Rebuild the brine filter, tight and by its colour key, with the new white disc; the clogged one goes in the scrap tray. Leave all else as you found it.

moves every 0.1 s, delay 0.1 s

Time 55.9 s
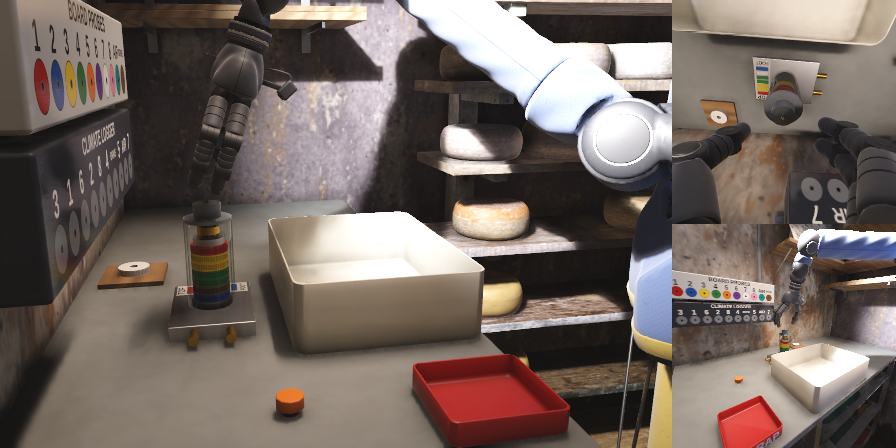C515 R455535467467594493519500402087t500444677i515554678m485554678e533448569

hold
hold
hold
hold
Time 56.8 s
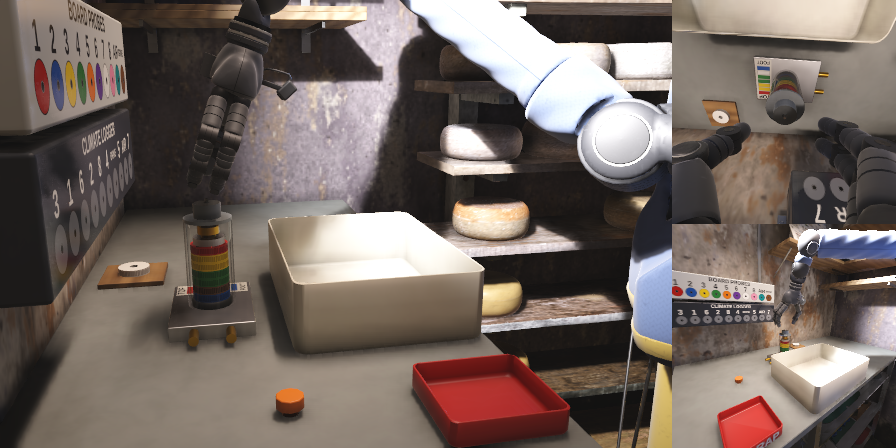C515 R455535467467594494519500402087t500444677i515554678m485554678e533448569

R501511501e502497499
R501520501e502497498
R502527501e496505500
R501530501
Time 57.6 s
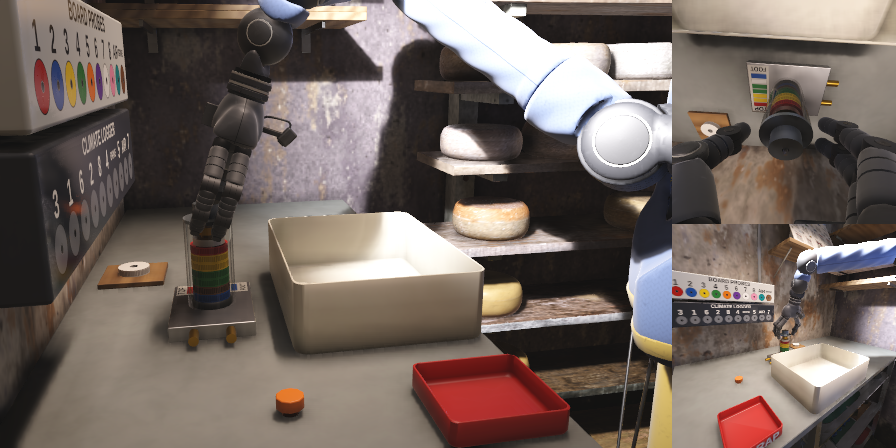C515 R455552467467594494518500402087t500444677i515554678m485554678e530451569

R502501500
hold
hold
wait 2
R501498501
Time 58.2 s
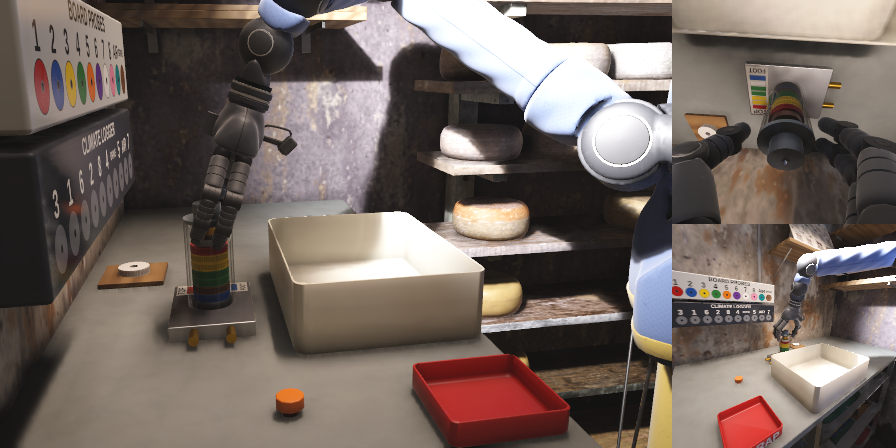C515 R455554467467594494519500402087t500444677i515554678m485554678e530452569

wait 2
R501498500
hold
Rt500504500i500496500m500496500
Rt500505500i500495500
Rm500495500
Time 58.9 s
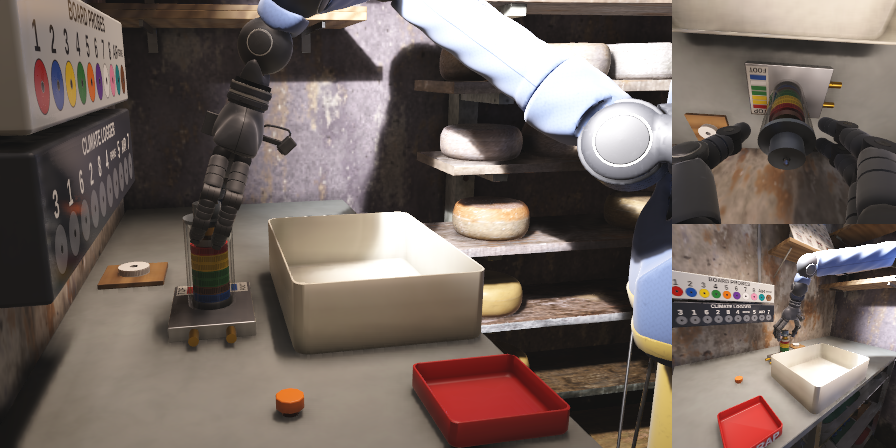C515 R455554468467594494519500402087t500445677i515554678m485554678e530452569

Rt500505500i500495500m500495500
Rt500505500i500495500m500495500
Rt500505500i500495500m500495500
Rt500505500i500495500m500495500
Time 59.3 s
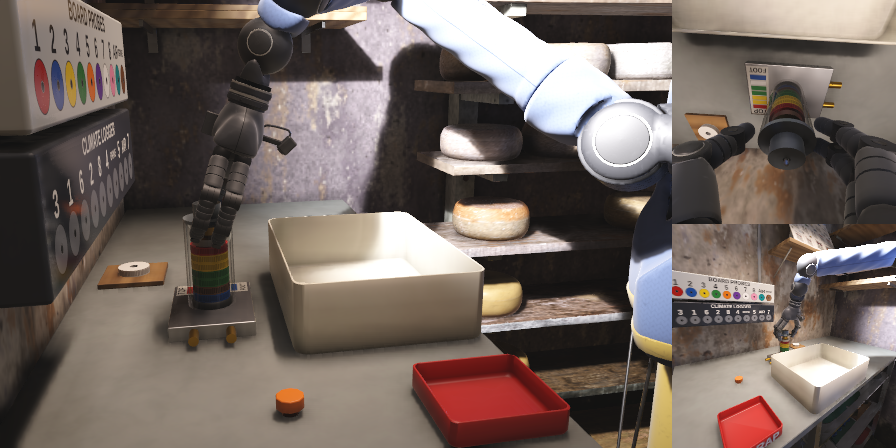C515 R455554468467594494519500402074t500451677i515548678m485548678e530452569

Rt500505500i500495500m500495500
Rt500505500i500495500m500495500
Rt500505500i500499500m500499500
Rt500502499i500498499m500498499
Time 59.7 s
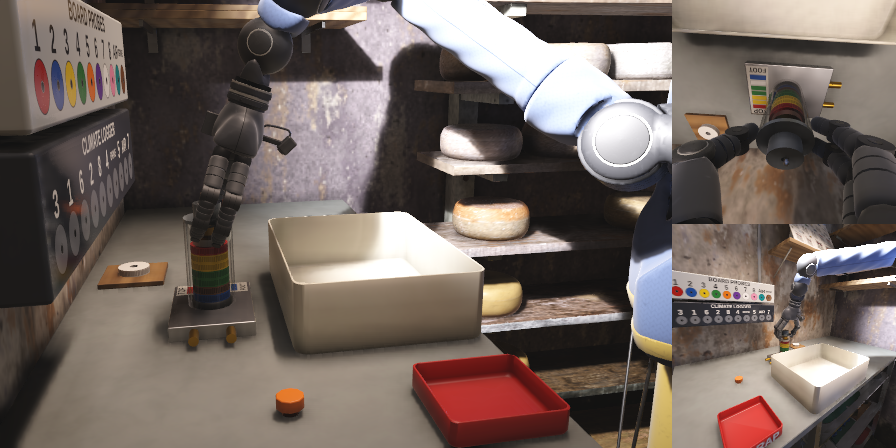C515 R455554467467594494519500402065t500456677i515544678m485544679e530452569

Rt500507499i500494499m500494499
Rt500511497i500490498m500490498
Rt500512498i500490499m500490499
R501497500t500512498i500489499m500489499
R502490500
R502481500
R502468500t500512498m500490498
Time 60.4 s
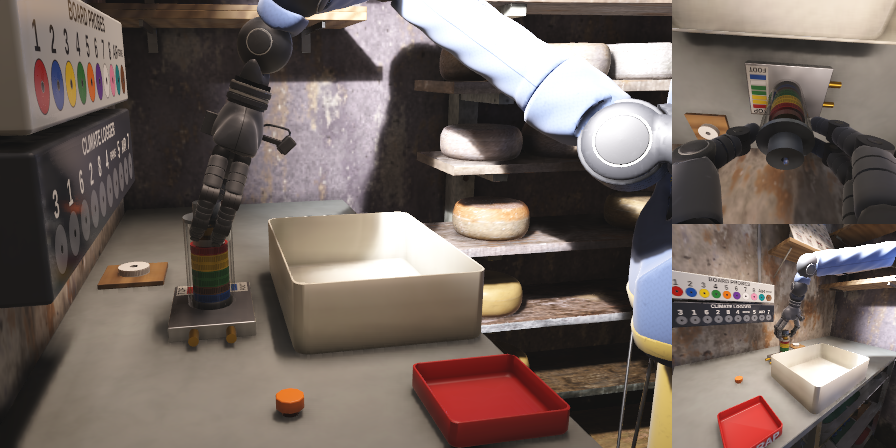C515 R454553467467594494519500402062t500458676i515543678m485543678e530452569

R501458501
R501451501
R502451500
R502451500e516479493
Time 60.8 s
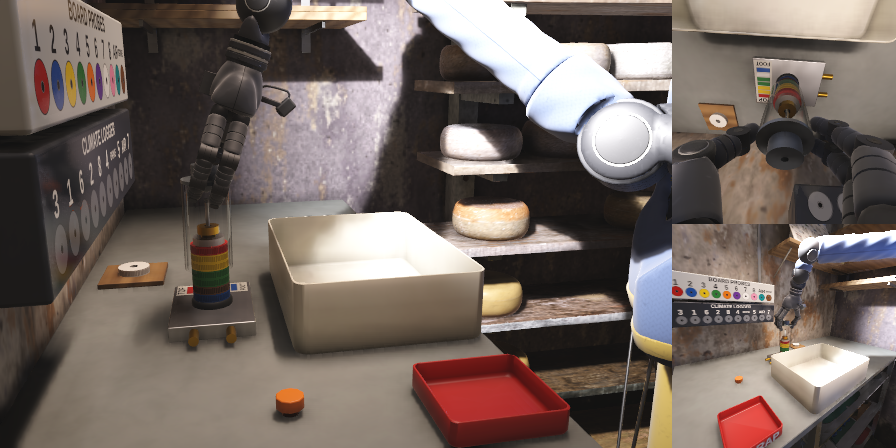C515 R455538468467594494519500402062t500458677i515542678m485542678e536445568

R501452500e516479492
R501453499e515480491
R502458497
R505470487
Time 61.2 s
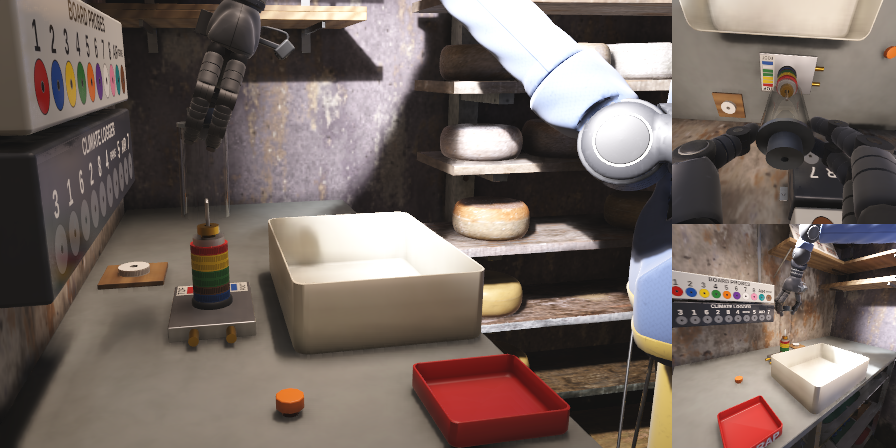C515 R455518467467594494519500402062t500458677i515542678m485542678e543435565

R509484475
R512493460
R516498450
R518508445
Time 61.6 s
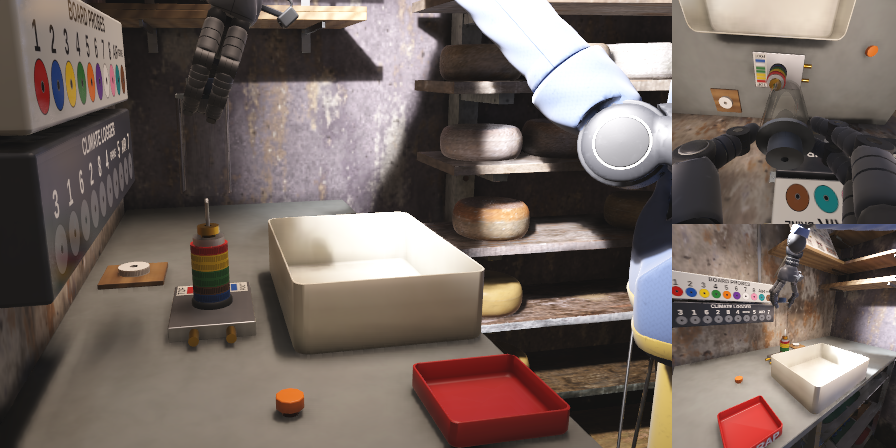C515 R457510457467594494519500402062t500457677i515542678m485542678e544429556

R517519448
R514532455
R513541461
R512547464
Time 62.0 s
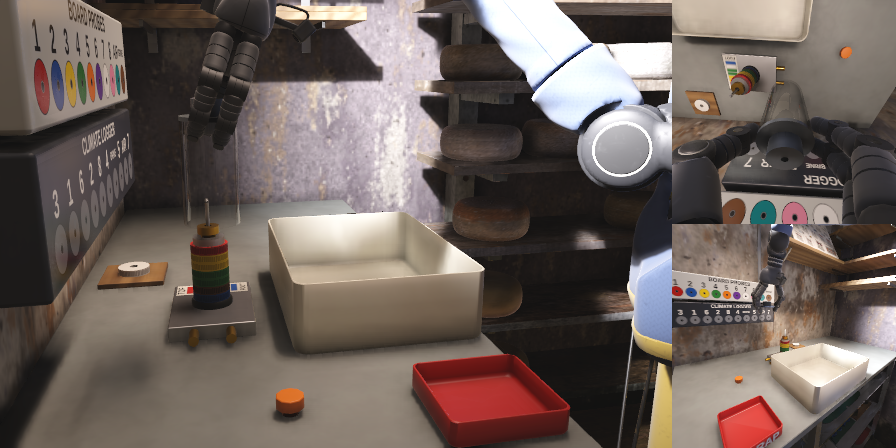C515 R463518435467594495518501402062t500458677i515542678m485542678e537426540

R512547465e464524476
R512547465e462527475
R511547467
R510546474499500501500
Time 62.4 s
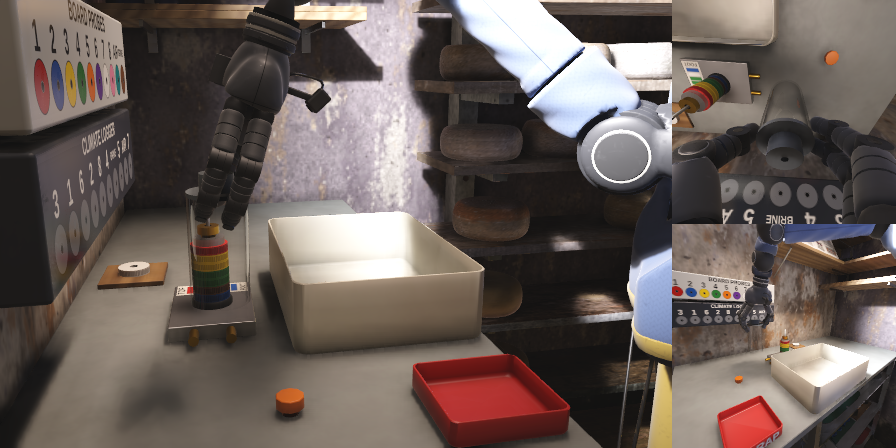C515 R468539420467594495518501402062t500457677i515542678m485542678e525433527

R508543482
R505533492
R502522498
R501509501
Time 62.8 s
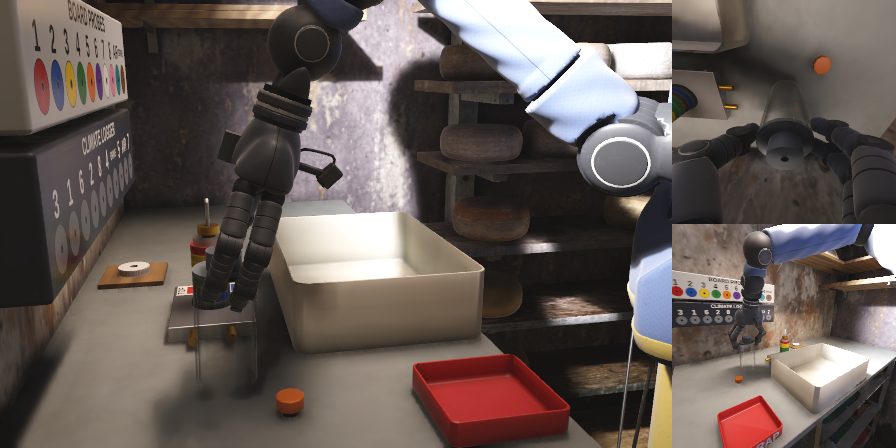C515 R470557411466594495518501402062t500458677i515542678m485542678e517437516

hold
hold
hold
R501499501t500509498i500493499m500493499
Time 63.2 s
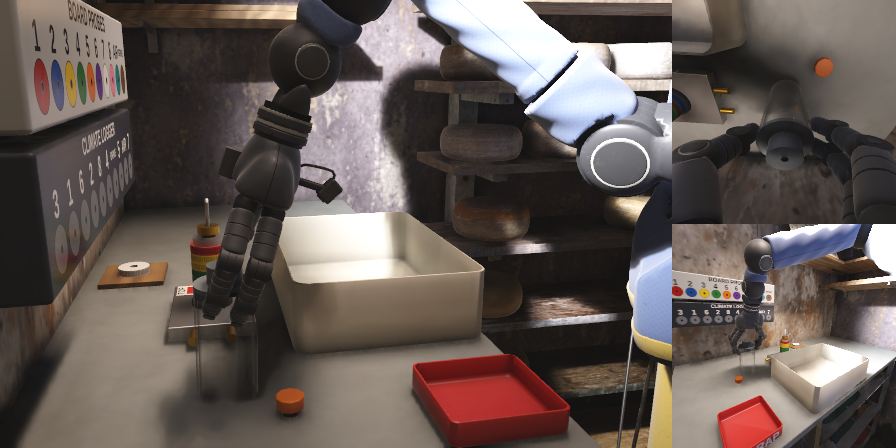C515 R470560411466594494518500402062t500458677i515542678m485542678e516439516

Rt500503500i500497500m500498500
Rt500499500i500501500m500501500
R502498500t500498500i500502500m500502500
Rt500497500i500504500m500503500
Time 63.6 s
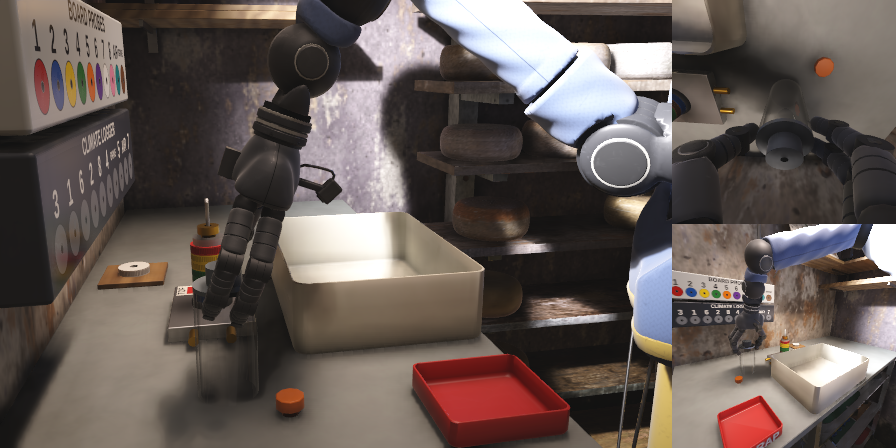C515 R470560412466594494518500402065t500456677i515543678m485543678e516439517

Rt500496500i500504500m500504500
Rt500493500i500505500m500505500
Rt500495500
hold
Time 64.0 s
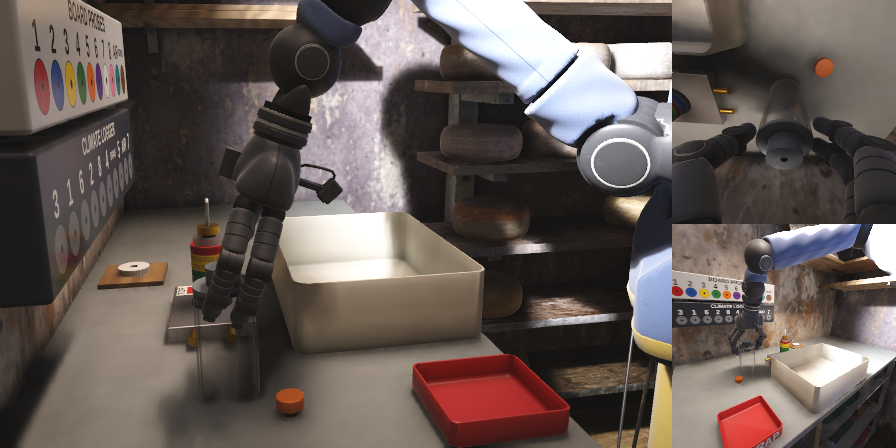C515 R470560411466594494518500402075t500451677i515548678m485548678e516439517

hold
Rm500501500
hold
R502497500
R502491500
R501483500
R501470501
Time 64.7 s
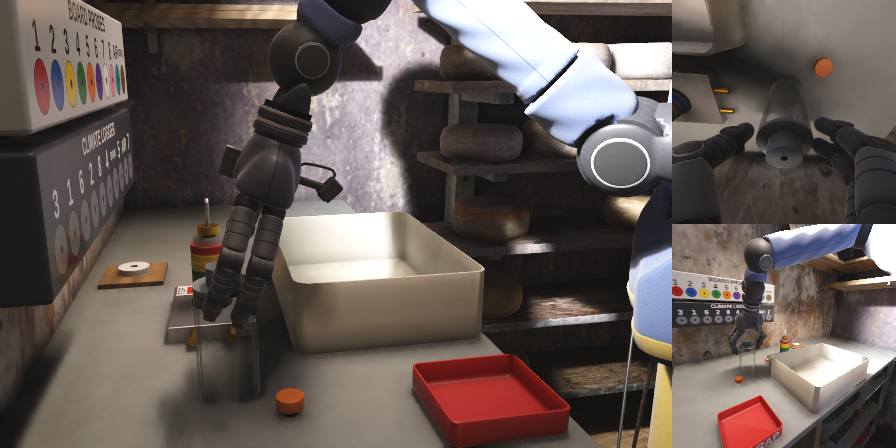C515 R470559411466594494518500402078t500449677i515549678m485549678e516438517

R501460502500501500500
R500461506500505499500
R498469511500512497500
R494479523500523495500
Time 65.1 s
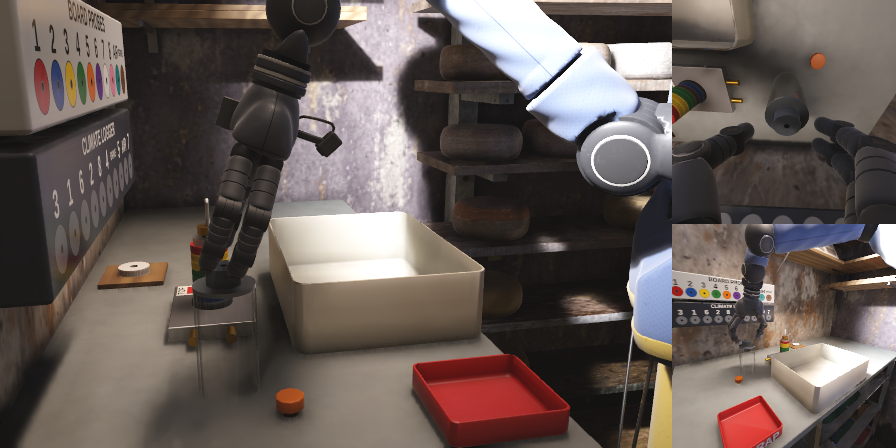C515 R470546413467594495516500401078t500449677i515549678m485549678e521434520

R490485534500533494500
R487487543499541493500
R487487547498545492500e506495504
R487488549497547492500e511491507
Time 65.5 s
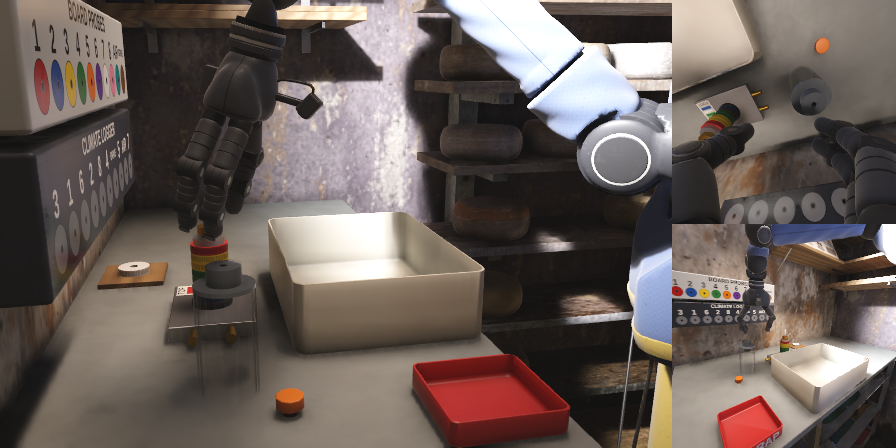C515 R466539426475597506472499404078t500449677i515549678m485549678e523433522

R487488550495547493500e511494513
R486493551494547494500e509498521
R485496551493546495500e506504529
R487498547493542496500e507505531
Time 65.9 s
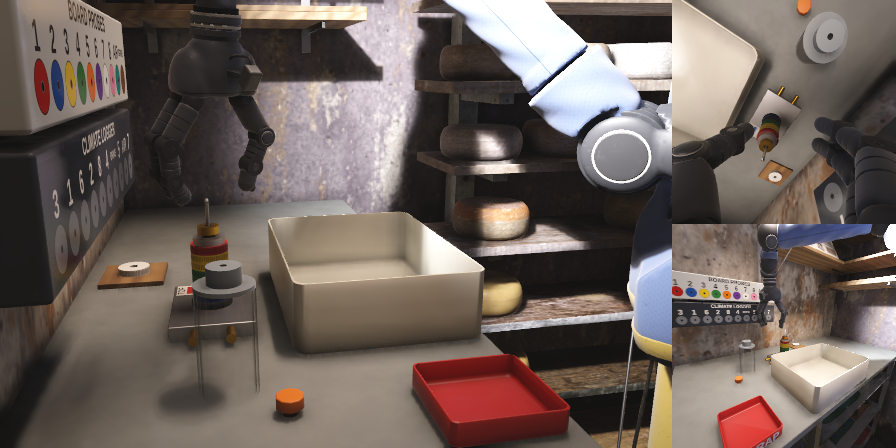C515 R460535447493599509417499444078t500449677i515549678m485549678e528430530

R490499542494537498500e504511534
R493498531496528499500e500513529
R496498519497518500500
R499499509499508501500
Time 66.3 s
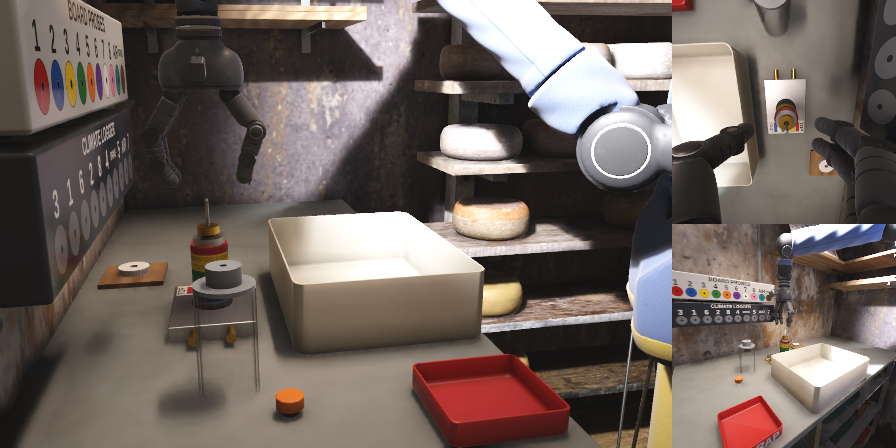C515 R455535464501600501400501495078t500449677i515549678m485549678e531434544

hold
R502498500501500500500
hold
hold
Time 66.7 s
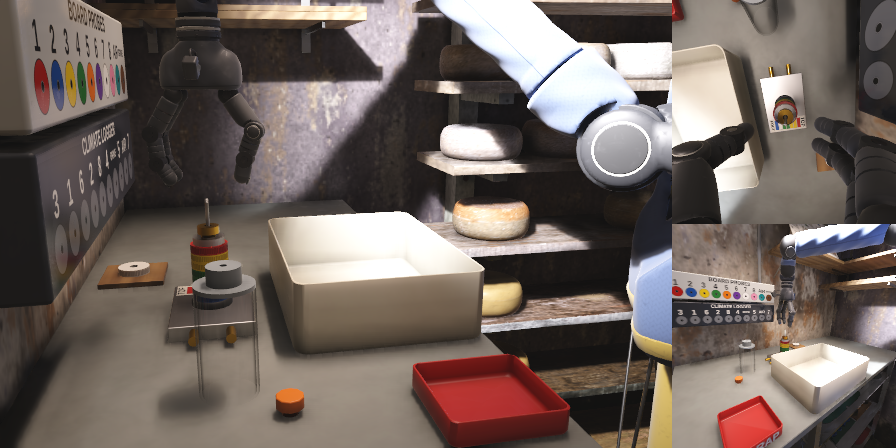C515 R455535466500600500400500502078t500449677i515549678m485549678e531435547

R502504501t500504500i500496500m500496500
R502511501t500512500i500488500m500488500
R502520500t500512500
R501526500t500512500i500488500m500488500
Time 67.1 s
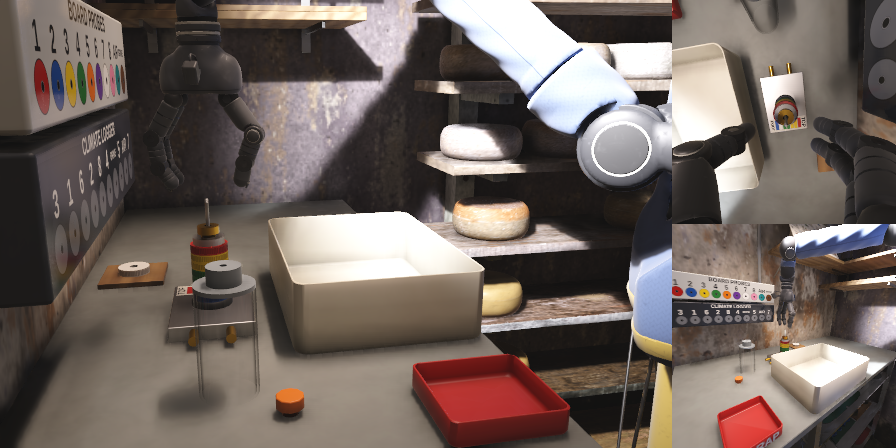C515 R455537466500600500400500502071t500453677i515546678m485546678e530436547

R501529501t500508500
R502528501t500504499i500497499m500497499
R502522500t500503500i500497500m500497500
R502514500t500502500i500498500
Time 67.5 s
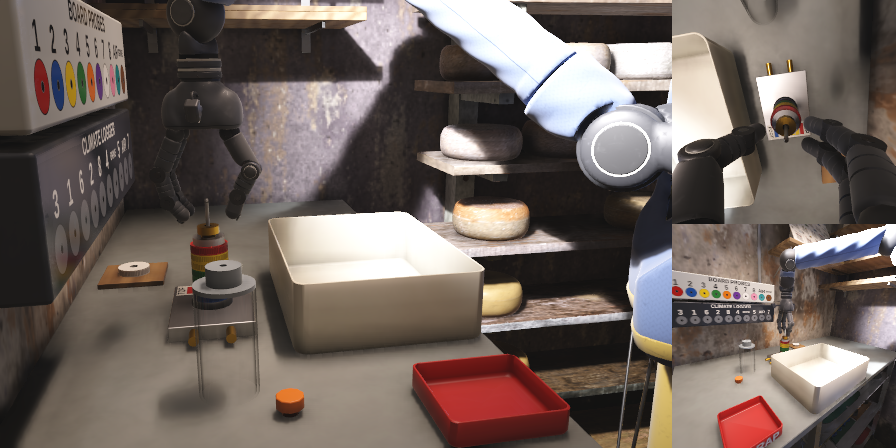C515 R455549466501600501400501502047t500465677i515535678m485535678e525443550

R502506500t500506499i500495499m500495499
Rt500501500i500499500m500499500
Rt500505499i500496499m500496499
Rt500500501i500498501m500498501
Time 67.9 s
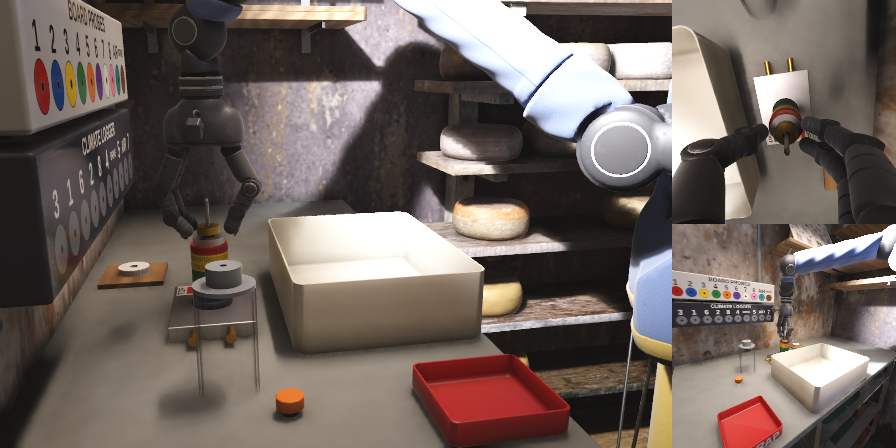C515 R455554466500600500400500502041t500468676i515531678m485532678e523445551

Rt500503500i500498500m500498500
Rt500504501i500496501m500496501
Ri500495500m500495500
Rt500505500
Rt500505500i500495500m500495500
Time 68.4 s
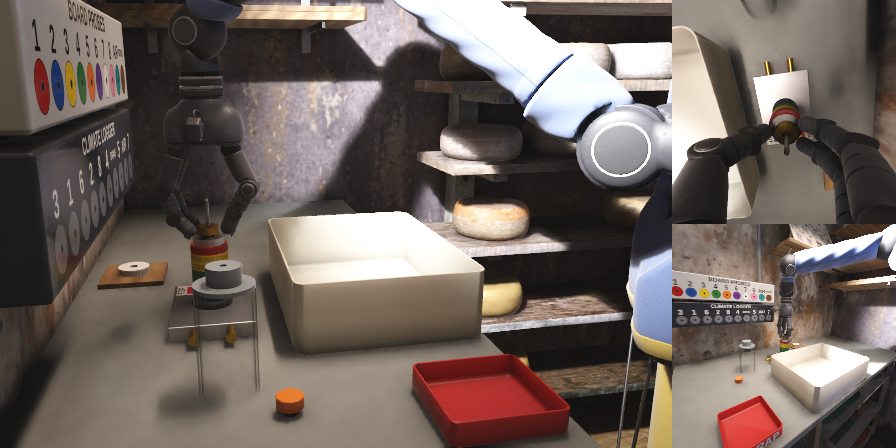C515 R455554466500600500400500502031t500473677i515526678m485527678e523445551

Rt500506500i500495500m500495500
Rt500505500i500495500m500495500
Rt500501500i500495500m500500499
Rt500502499i500499499m500498499
Rt500510496i500493497m500492497
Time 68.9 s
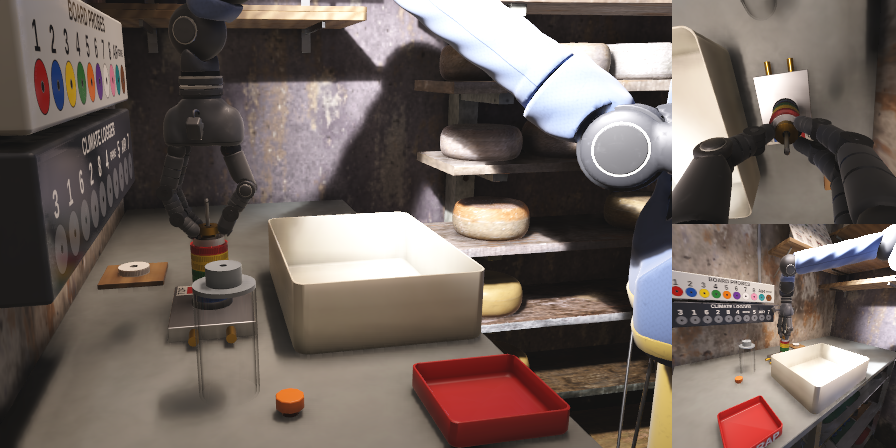C515 R455554466500600500400500502023t500477677i515522679m485524678e523445551

Rt500518493i500488496m500486496
Rt500516494i500489496
hold
R501498501500496500500t500516494i500489496m500487496e500499498
R501498501500492500500t500518492i500487495m500485495e501497498
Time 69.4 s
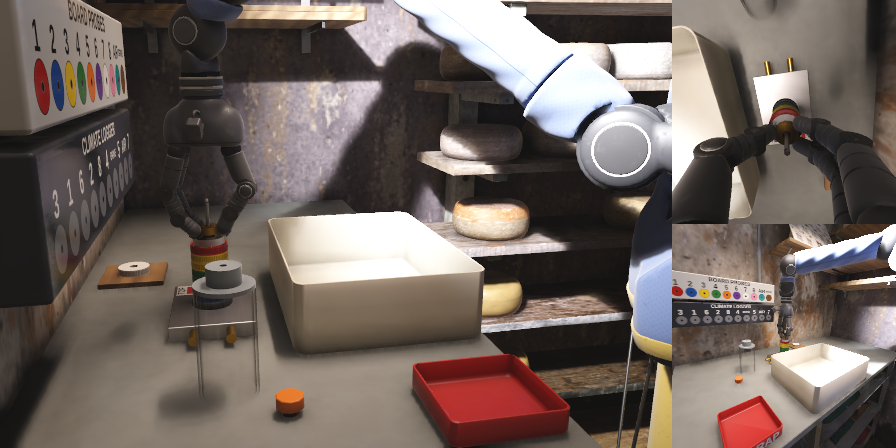C515 R455554466500600500400500502020t500479676i515520678m485522678e523445551

R501498501500487500500t500521491i500486495m500484495
R501498501500481500500i500485495
R501498501500468500500
R501498501500455500500e507488491
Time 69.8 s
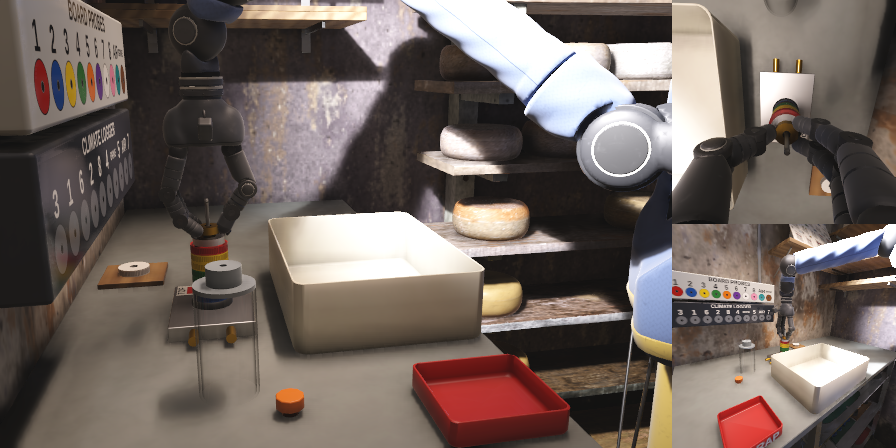C515 R455554467500600500402501478019t500479676i515520677m485521678e524443550

R501498501500450500500
R500498501500449500500e508485488
R500498500499448500500
R501498500500448500500
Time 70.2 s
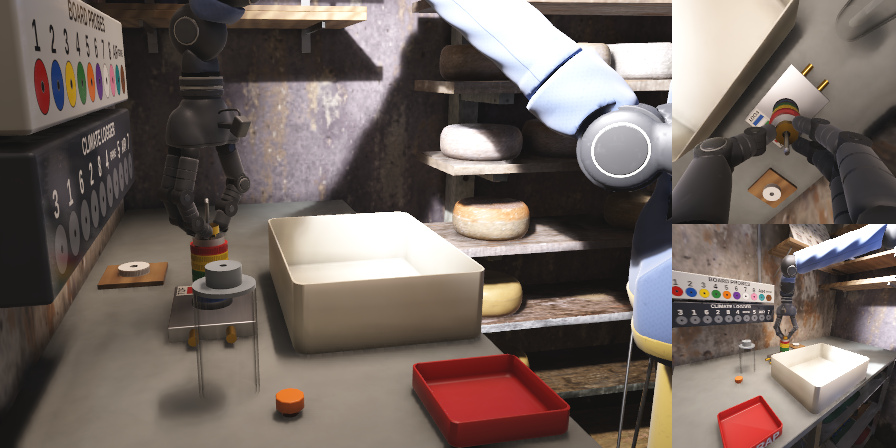C515 R454554467500600501442500419018t500479676i515520677m485521678e528437546

R501498500500449500500e509485484
R501498499500449500500
R501498499500448500500
R501498499500447499500e508486481
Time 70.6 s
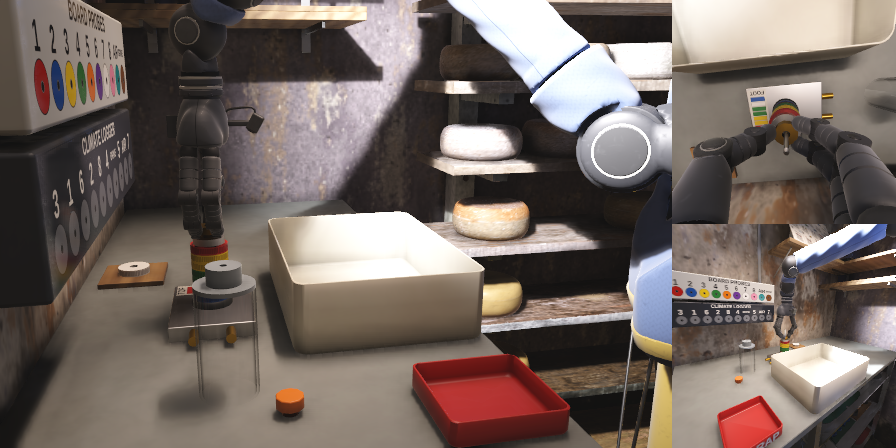C515 R454554467500600500513500401018t500479676i515519677m485521678e533430540

R501498499500447500500
R502498498500446500500
R502498499500446500500e508486478
R502498498500446500500
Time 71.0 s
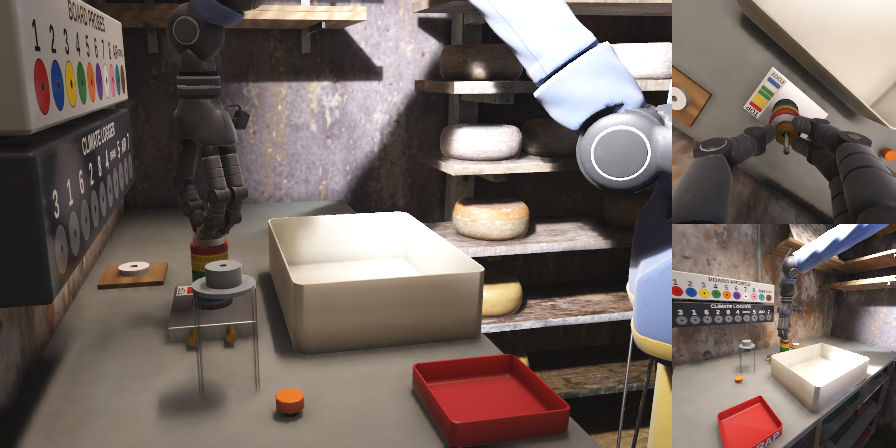C515 R454554467500600500579500439018t500479676i515519678m485521678e538423533

R503498498500446500500
R503498499500447500500
R503498499500450500500e500498492
R503498499500451500500e496503500
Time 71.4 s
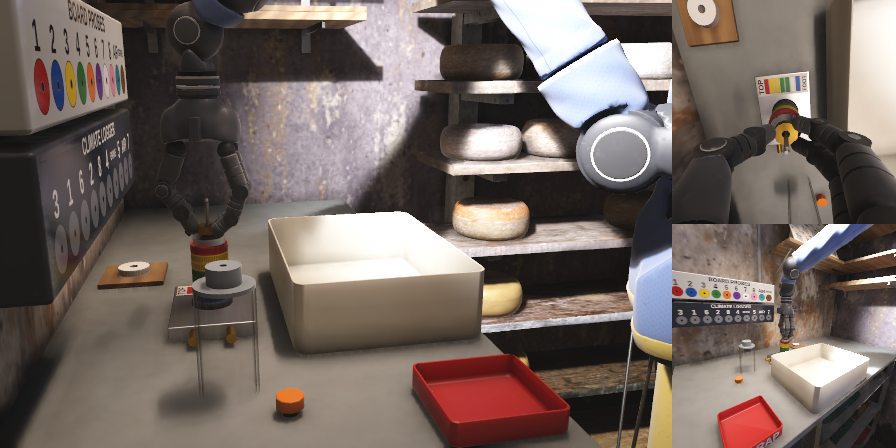C515 R453554467500600500599500511018t500479676i515519678m485520678e543417523

R503498499499451499500e494505502
R503498499500451499500e495504500
R503499499500451500500e495503500
R504498500500451500500e496503500
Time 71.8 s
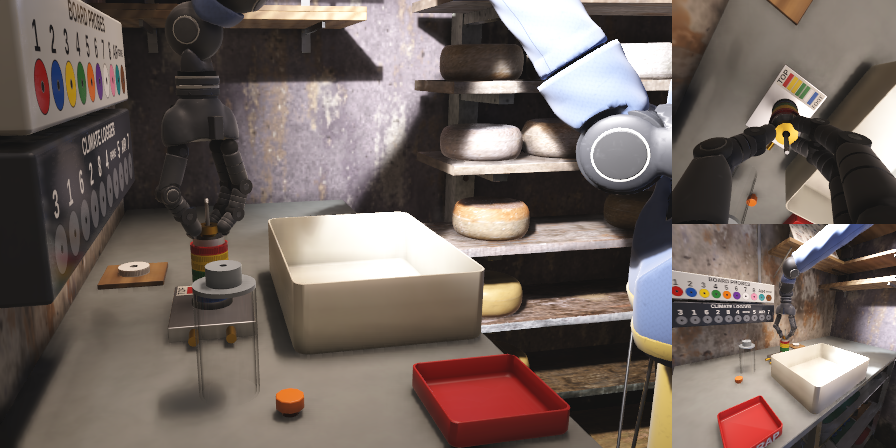C515 R453554466500600500567500574018t500479676i515519678m485521678e543417523

R504498500500451500500e495503500
R503499500500451500500e495504500
R503499500500451500500e495503500
R503499501500451500500e495504500
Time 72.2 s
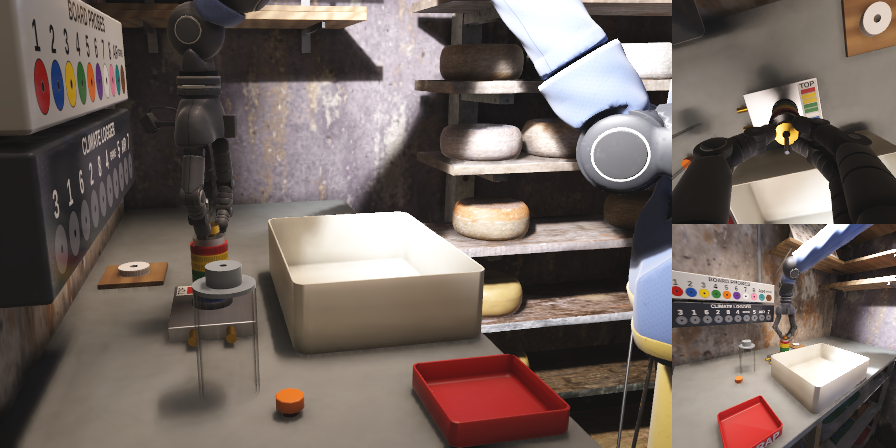C515 R454554466500600500502500600018t500479676i515520678m485521678e543416523

R503499501500451500500e494504500
R503499501500451499500e495504501
R502499501500456499500e494504500
R502499501500473500500
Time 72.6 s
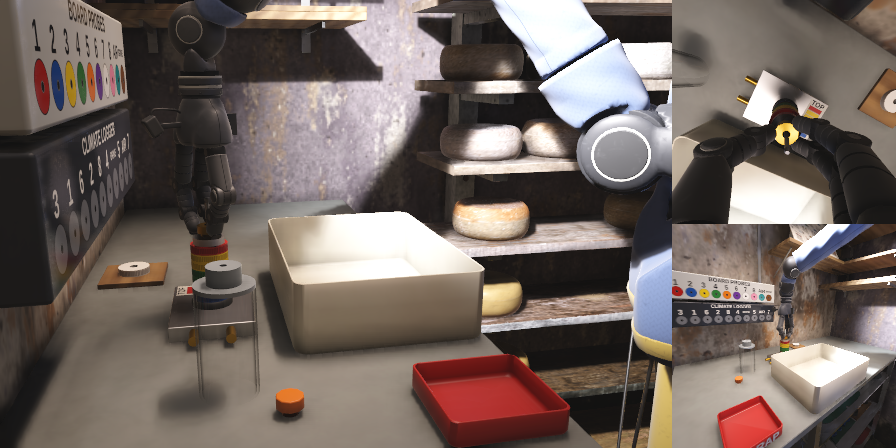C515 R454554466500600500436500577018t500479676i515520678m485521678e543417524

R502499501500490500500
hold
hold
R501499500500501500500t500515494i500490496m500490496e492507505
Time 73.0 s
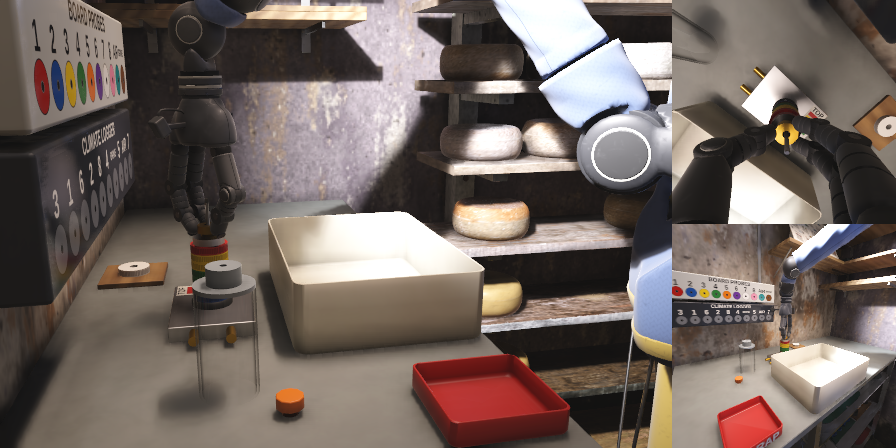C515 R455554466500600500424500566018t500479676i515520678m485521678e543416523

R502499500500502500500t500504498i500497499m500497499e490509510
R502499500500504500500t500499500i500501500m500501500e489510511
R501499500500507500500t500498500i500502500m500502500e488511512
R501499500500512500500t500497500i500503500m500503500e485516517
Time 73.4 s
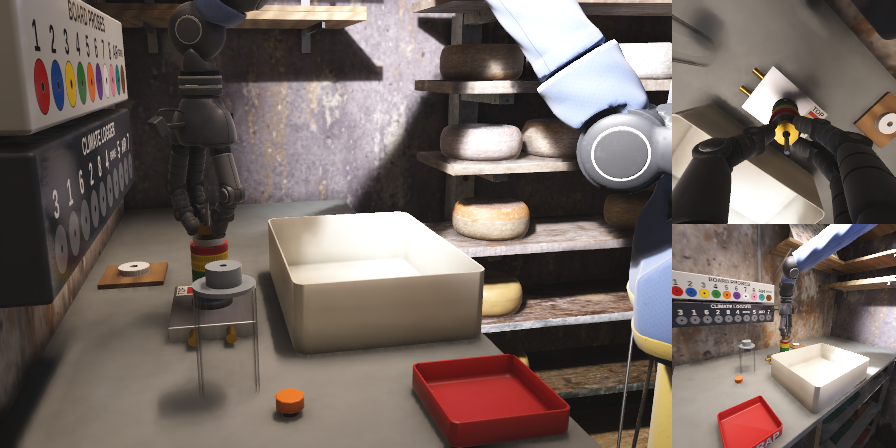C515 R455554466500600500427500569021t500478676i515521678m485522678e541418527

R501498500500519500500t500495500i500504500m500504500e482520522
R501498500500532500500t500494500i500506500m500505500
R501498500500544501500m500503500
R502499500500550501500t500498500i500503500
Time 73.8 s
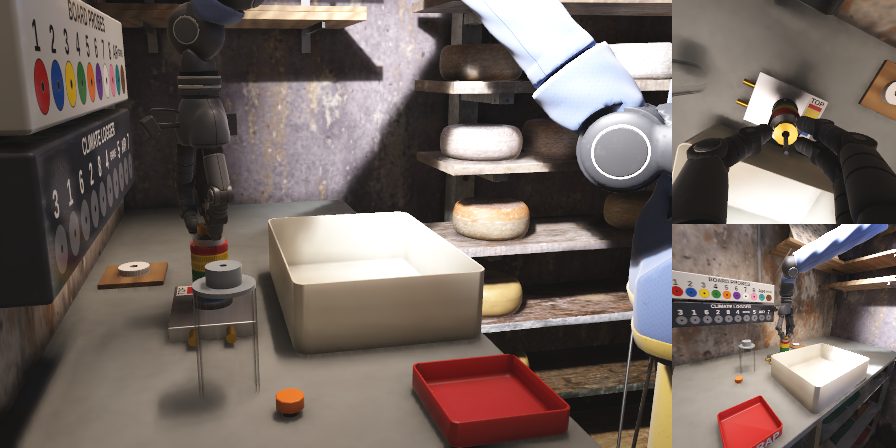C515 R454554466500600500457501590031t500472676i515526678m485527678e536425535

R502499499500551500500
R501498500500551500500
R500498500500551500500
R501498501500551500500
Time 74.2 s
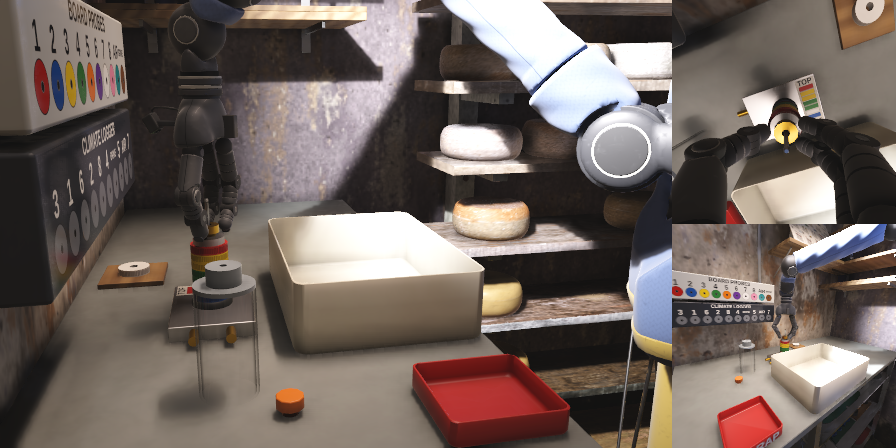C515 R454554466500600499530501595034t500471676i515528678m485527678e532432542

R501499501501551500500
R501498501501550500500
R501498501500548500500e490514505
R501498501500545500500
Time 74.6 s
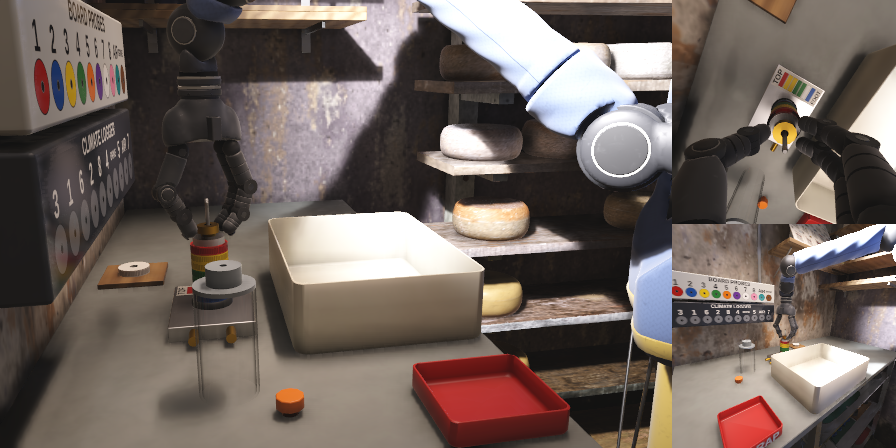C515 R454554466500600500586500551034t500471676i515528678m485527678e527439547

R502499501500546500500
R501499501500548501500
R501499501500550501500
R502498501500551500500e490514504
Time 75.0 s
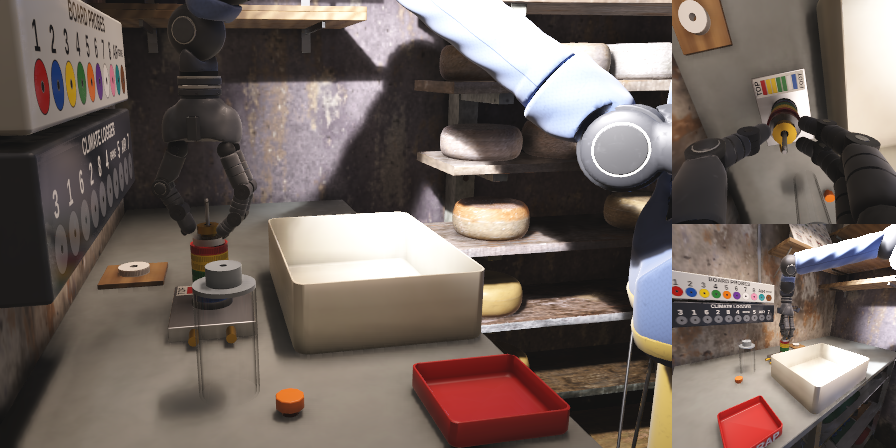C515 R454554467499600499599500484034t500471676i515528678m485527678e524444551

R502498500500551500500
R502498500500550500500
R502499501500550500500
R502499501500548500500
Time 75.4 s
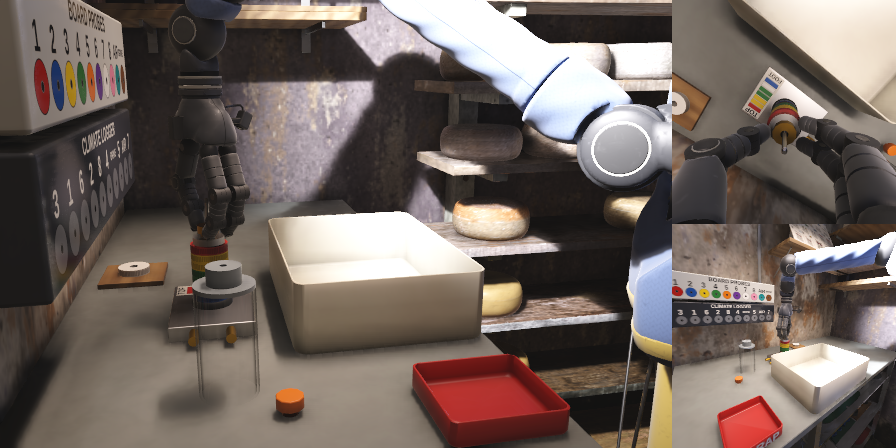C515 R454554467500600500562500422034t500471676i515528678m485527678e521450554

R502498501500546500500e498500497
R503498500500546500500e501495495
R503497500500547500500
R502499501500548500500e494509501
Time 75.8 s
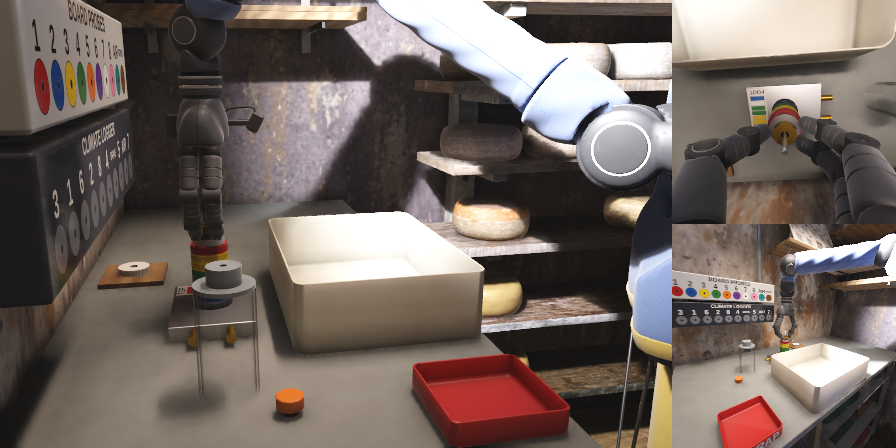C515 R454554467500600500498500400034t500471676i515528678m485527678e520451554

R501499501500548500500e496505500
R502498500500546500500e501496496
R503498499500546501500e502495496
R503498499500548501500
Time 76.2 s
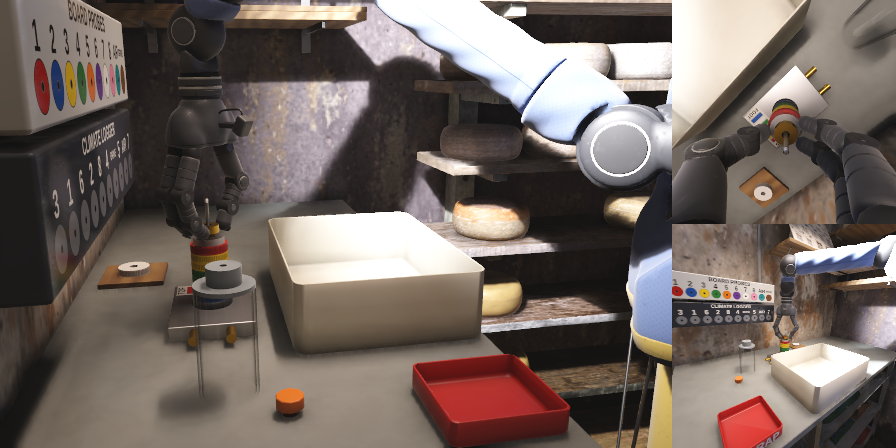C515 R454554467500600500435500424034t500471676i515528678m485527678e520452554

R502498500500548500500
R501499500500547500500e493509502
R501499500500544500500e501495497
R502497500500530501500
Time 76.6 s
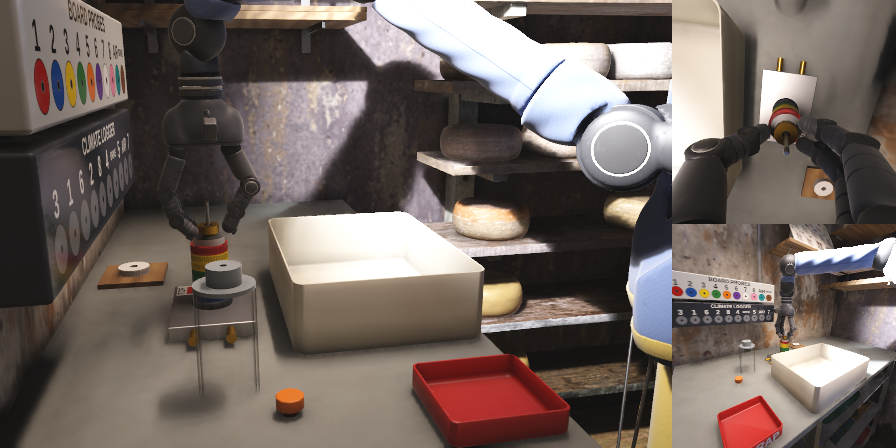C515 R454554467501600500401501483034t500471676i515528678m485527678e518454555

R503497500500513501500
hold
hold
R501499500500499500500t500502500i500498500m500498500e502495495
